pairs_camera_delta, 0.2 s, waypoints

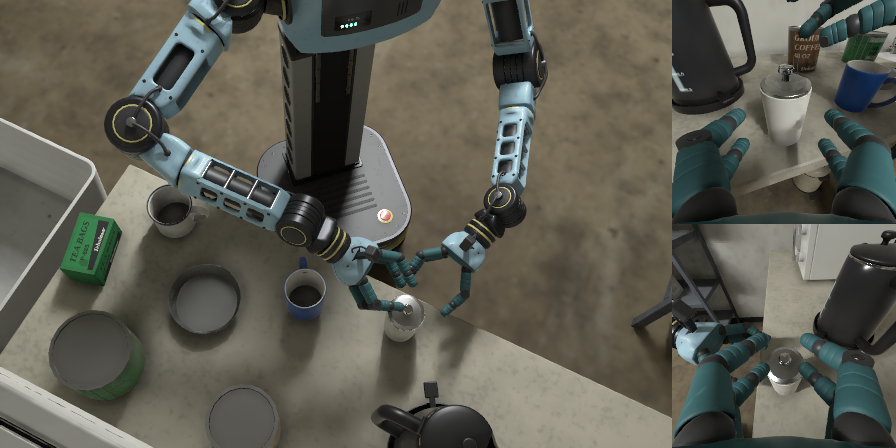R 108 121 1230, 76 57 31, -47 81 -35, 33, tips 19 -24 131, 19 25 131, -19 25 131, -19 -24 131. L 174 130 1336, -67 75 0, -73 -65 24, 82, tips 19 50 131, 19 -48 131, -19 -48 131, -19 48 131. Camera 1354, 4 -38 -92

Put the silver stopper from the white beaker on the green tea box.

R: position x=+16 y=+18 z=+17 rotation rx=-0.4 ry=-0.3 rz=+0.5 grip=-1 thumb thumb_x=+0 thumb_y=+0 thumb_z=+0 index index_x=+0 index_y=-1 index_z=+0 middle middle_x=+0 middle_y=+0 middle_z=+0 ring ring_x=+0 ring_y=+0 ring_z=+1 | L: position x=-40 y=+47 z=+5 rotation rx=+0.1 ry=+0.1 rz=-0.1 grip=-9 thumb thumb_x=+0 thumb_y=-5 thumb_z=+0 index index_x=+0 index_y=+5 index_z=+0 middle middle_x=+0 middle_y=+5 middle_z=+0 ring ring_x=+0 ring_y=-5 ring_z=+0
